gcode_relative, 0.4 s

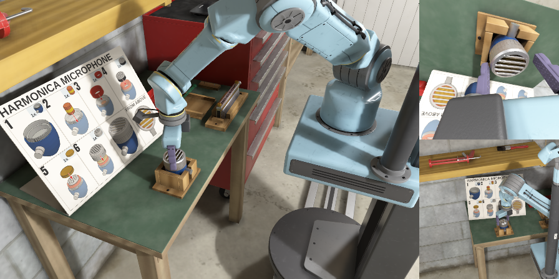R 463 288 94, 0 0 -100, -41 91 0, 70. Base. Camera 90 904 667, 32 -72 -61, -92 -40 -1

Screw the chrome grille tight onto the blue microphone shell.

G91 G1 X0.8 Y-1.7 Z44.4
